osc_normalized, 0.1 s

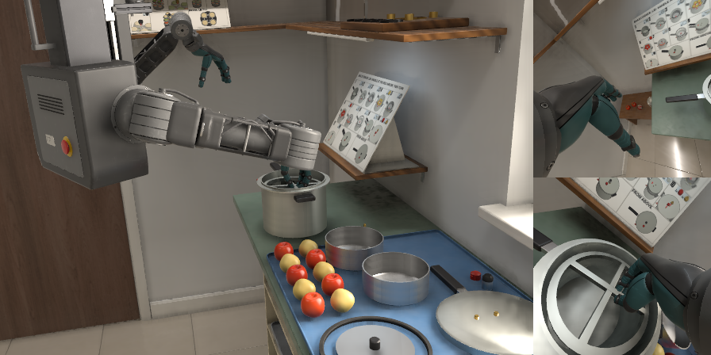R 580 -114 147, 0 0 -100, 90 -44 0, 5, tips 17 35 123, 22 55 125, 5 55 125, -12 55 120. L 579 264 450, 0 0 -100, -100 0 0, 96, tips 15 12 123, 21 -106 124, 4 -106 125, -13 -107 122. Base. Camera -531 -1239 687, 63 71 -31, 74 -67 -6

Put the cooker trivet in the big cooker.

[0.001, -0.002, -0.103, 0.005, 0.037, 0.002, 1.00, 0.000, 0.000, 0.000, 0.000, 0.000, 0.000, 0.000, 0.000, 0.000, 0.000, 0.000, 0.000, 0.000, 0.000, 0.000, 0.000, 0.000, 0.000, -1.00, 0.000, 0.000, 0.000, 0.000, 0.000, 0.000, 0.000, 0.000, 0.000, 0.000, 0.000, 0.000, 0.000, 0.000, 0.000]
